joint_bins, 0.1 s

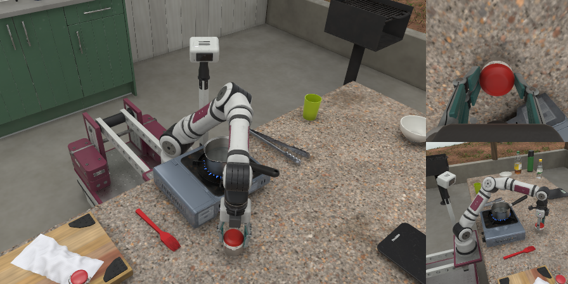R joints -22 39 -66 80 36 83 0, 901 -151 814, 1 1 -100, -67 -74 -1, 61. Torso joints 81. Camera 1395 -636 1719, -61 49 -62, 62 79 2

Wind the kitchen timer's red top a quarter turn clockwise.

127 132 123 127 132 132 160 108 128
